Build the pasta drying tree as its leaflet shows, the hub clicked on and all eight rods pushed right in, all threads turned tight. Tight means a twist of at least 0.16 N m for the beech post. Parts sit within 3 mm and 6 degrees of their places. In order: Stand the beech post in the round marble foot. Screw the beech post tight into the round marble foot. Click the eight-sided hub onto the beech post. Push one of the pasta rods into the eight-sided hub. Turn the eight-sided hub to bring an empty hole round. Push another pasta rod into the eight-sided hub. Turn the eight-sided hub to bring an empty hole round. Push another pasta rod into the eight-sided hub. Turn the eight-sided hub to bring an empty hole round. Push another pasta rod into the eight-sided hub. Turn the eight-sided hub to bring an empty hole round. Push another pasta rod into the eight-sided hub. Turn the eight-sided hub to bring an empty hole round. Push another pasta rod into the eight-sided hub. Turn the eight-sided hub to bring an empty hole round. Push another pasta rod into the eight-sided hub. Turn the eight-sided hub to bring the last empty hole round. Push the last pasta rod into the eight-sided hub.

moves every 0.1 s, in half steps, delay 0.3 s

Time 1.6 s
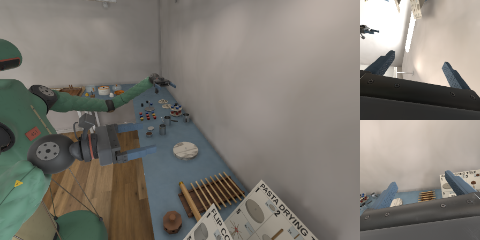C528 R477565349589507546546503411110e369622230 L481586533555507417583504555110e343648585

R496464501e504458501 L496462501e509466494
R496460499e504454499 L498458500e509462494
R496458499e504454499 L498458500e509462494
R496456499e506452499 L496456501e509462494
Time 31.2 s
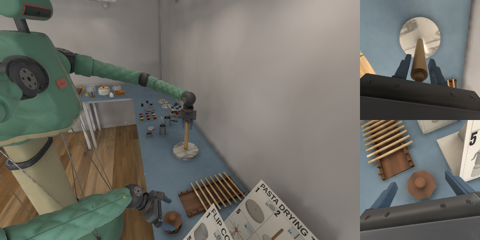C528 R493676358570571511516500401110e385572268 L515646491499600501599501486041e426586582

hold
hold
L498496502500502500460
hold
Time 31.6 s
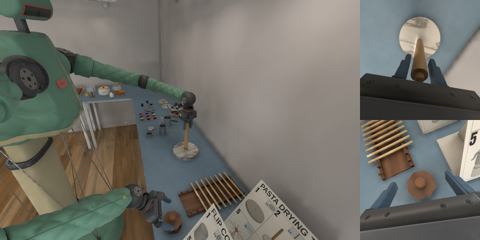C528 R493676358570571511516500401110e385572268 L515646491500600500590500544041e425589581

hold
L496498501
hold
hold
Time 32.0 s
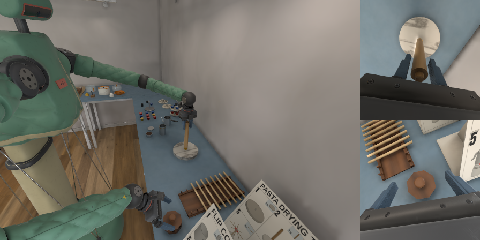C528 R493676358570571511516500401110e385572268 L515646491500600500590500544041e425589581

L498498502500506500500
L498498502500544500500e511486492
L498498502500586500500
L498498502500604500500
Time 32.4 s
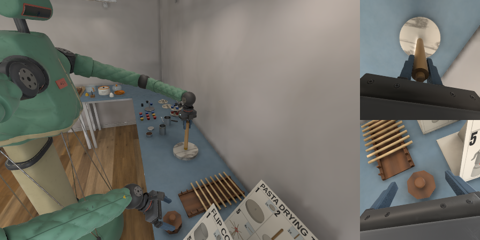C528 R493676358570571511516500401110e385572268 L515646491500600500590500543028e425589581

L498498502500610500500e515474493
L498498502500610500500
L498498502500610500500
L500498502500610500500e514476489
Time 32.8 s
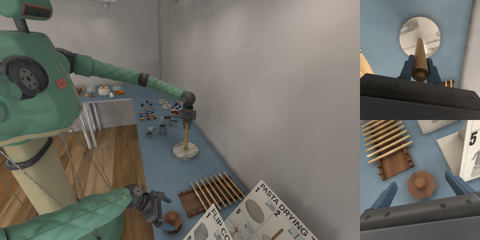C528 R493676358570571511516500401110e385572269 L515646491500600500598500481028e426586582

L500498502500608500500
L500498502500610500500
L500498502500610500500e514478489
L500498502500610500500
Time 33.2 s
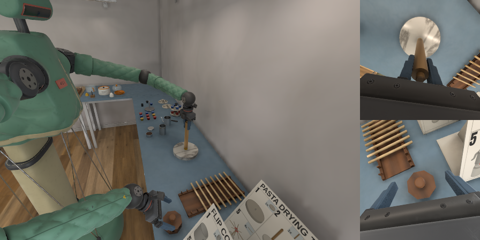C528 R493676358570571511516500401110e385572269 L515646491500600500552500415028e428580583

L500498502502610500500
L500498502502610500500e514484485
L500498500502612500500
L500498500502608500500e514484485
